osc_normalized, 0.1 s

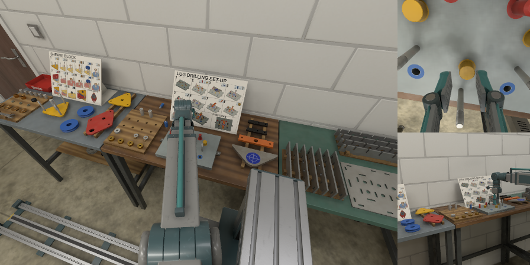R 222 -478 71, 0 0 -100, -97 -26 0, 31. Base. Camera -22 93 786, 20 -67 -72, -96 -29 0

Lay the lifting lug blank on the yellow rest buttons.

[0.119, -0.003, 0.086, 0.000, 0.000, 0.000, 0.36, 0.000, 0.000, 0.000]
